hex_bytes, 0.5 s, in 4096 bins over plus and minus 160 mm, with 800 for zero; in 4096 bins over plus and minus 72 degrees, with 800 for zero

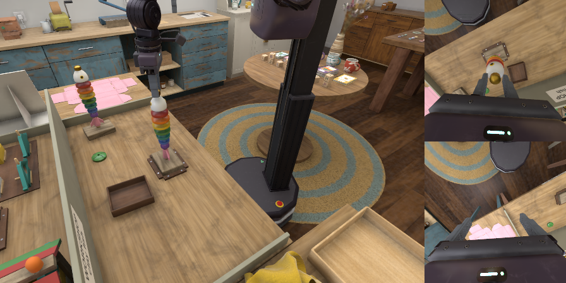R -172 178 1225, -1 100 0, 12 1 -99, 110. L -170 318 662, 0 100 0, 6 0 -100, 33. Camera 626, 0 61 79, 100 0 0

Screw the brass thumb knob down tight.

8008008008008008000008028028037FE7FE7CED42
